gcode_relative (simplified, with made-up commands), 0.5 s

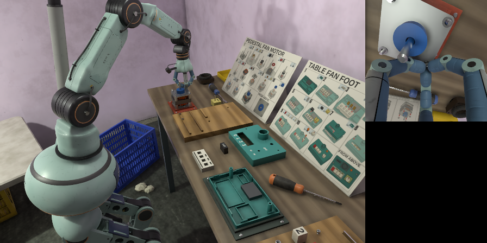R 444 310 85, 0 0 -100, 17 99 0, 5, tips 0 -10 133, 11 6 133, -9 5 133. Base. Camera 107 -934 633, 20 84 -50, 95 -29 -9

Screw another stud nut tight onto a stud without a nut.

G91 G1 X-0.2 Y-0.4 Z0.3 A0.0 B0.0 C45.2 S3.7
M100 (thumb) 0.0 2.4 0.9
M100 (index) -1.9 0.2 0.8
M100 (middle) 1.1 -0.8 0.8
